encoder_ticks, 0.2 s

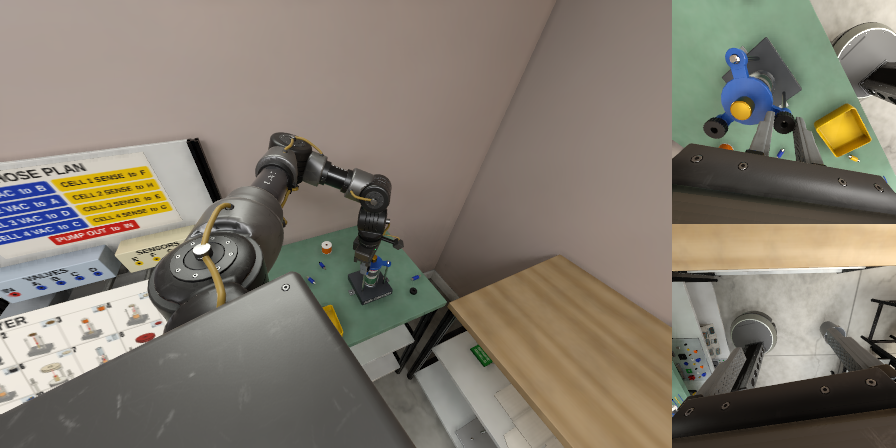R joints -21 130 23 112 -72 32 133, 421 -471 1320, 0 0 -100, 0 -100 0, 110. L joints 87 59 -107 108 -72 -7 77, 445 411 1032, 0 0 -100, -88 -48 0, 26. Torso joints 929. Head 56 41. Camera 97 71 1633, 42 63 -65, 83 -56 0
1809,3525,2312,3321,1234,2418,3559,110,3036,2716,832,3279,1229,1963,2924,26,929,2686,2513

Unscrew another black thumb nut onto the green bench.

1808,3524,2311,3320,1234,2417,3558,110,3024,2717,852,3278,1219,1961,3299,0,929,2686,2513
